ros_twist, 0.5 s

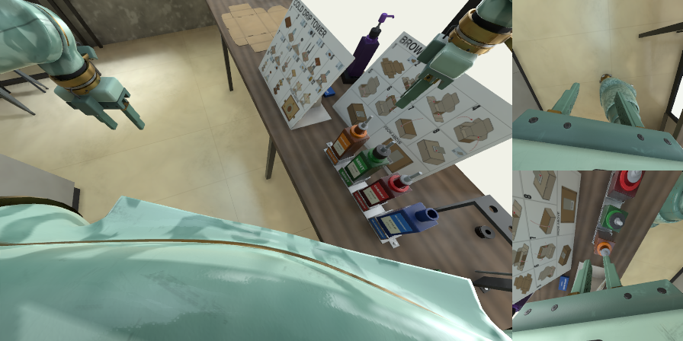R 513 -252 283, 4 6 -100, -88 47 0, 22. L 343 420 212, 0 -1 -100, 22 -98 1, 64. Base. Camera 121 14 567, 42 10 -90, 22 -97 0

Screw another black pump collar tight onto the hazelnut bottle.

right_twist: {linear: {x: -0.035, y: -0.229, z: 0.027}, angular: {x: 0.15, y: -0.10, z: -0.23}}
right_gripper: {position: 0.022}
left_twist: {linear: {x: 0.000, y: 0.000, z: 0.000}, angular: {x: 0.00, y: 0.00, z: 0.00}}
left_gripper: {position: 0.064}
cmd_vel: {linear: {x: 0.000, y: 0.000}, angular: {z: 0.000}}
